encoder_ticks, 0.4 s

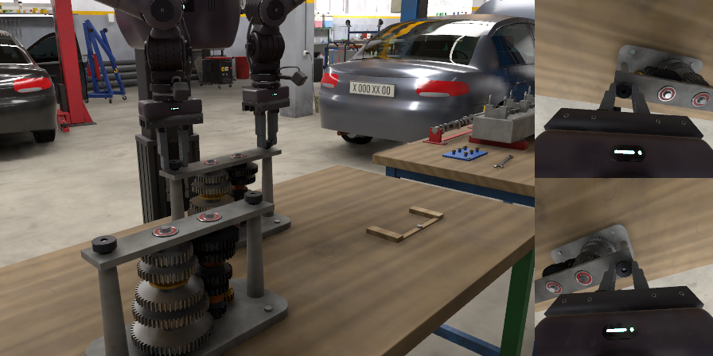R joints 93 45 -113 114 -70 -7 -20, 407 -179 196, 1 0 -100, -4 -100 0, 27. L joints 101 21 -121 118 -61 -3 21, 354 66 197, 0 0 -100, 30 -95 0, 27. Torso joints 856. Base. Camera 1292 -513 439, -82 50 -29, 53 85 -1
3105,2561,763,3342,1255,1968,1817,27,3197,2286,669,3386,1351,2012,2285,27,856,0,0,2048

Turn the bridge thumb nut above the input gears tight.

3057,2573,822,3332,1220,1957,2352,0,3257,2249,603,3396,1423,2039,1751,0,856,0,0,2048
